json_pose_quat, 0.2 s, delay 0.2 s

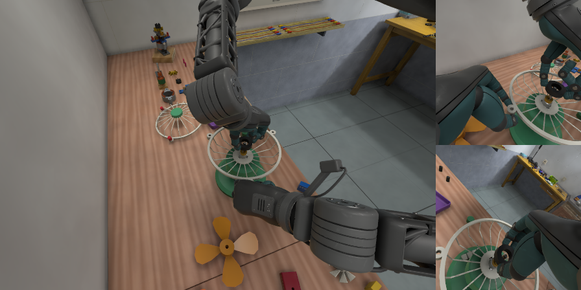R 392 -1 172, 1 0 -100, -94 -34 0, 32, tips 15 22 124, 24 70 125, 6 69 126, -10 43 56. L 425 103 147, -29 -57 -77, -90 45 0, 9, tips 15 -30 124, 15 -62 126, 7 -44 63, -10 -43 56. Base. Camera 568 296 560, -21 -61 -76, -94 34 -1
{"right": {"position": [0.392, -0.001, 0.172], "rotation": [0.000, 0.818, -0.576, 0.004], "gripper": 0.032, "thumb": [0.015, 0.022, 0.124], "index": [0.024, 0.070, 0.125], "middle": [0.006, 0.069, 0.126], "ring": [-0.010, 0.043, 0.056]}, "left": {"position": [0.425, 0.103, 0.147], "rotation": [0.290, 0.495, -0.799, 0.180], "gripper": 0.009, "thumb": [0.015, -0.030, 0.124], "index": [0.015, -0.062, 0.126], "middle": [0.007, -0.044, 0.063], "ring": [-0.010, -0.043, 0.056]}, "base": [0.000, 0.000, 0.000]}

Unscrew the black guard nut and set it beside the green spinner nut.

{"right": {"position": [0.346, -0.031, 0.197], "rotation": [0.004, 0.659, -0.753, 0.000], "gripper": 0.018, "thumb": [0.016, 0.037, 0.121], "index": [0.023, 0.063, 0.123], "middle": [0.006, 0.063, 0.124], "ring": [-0.010, 0.044, 0.056]}, "left": {"position": [0.423, 0.102, 0.168], "rotation": [0.254, 0.510, -0.806, 0.158], "gripper": 0.019, "thumb": [0.015, -0.024, 0.124], "index": [0.015, -0.071, 0.125], "middle": [0.006, -0.043, 0.073], "ring": [-0.010, -0.041, 0.064]}}
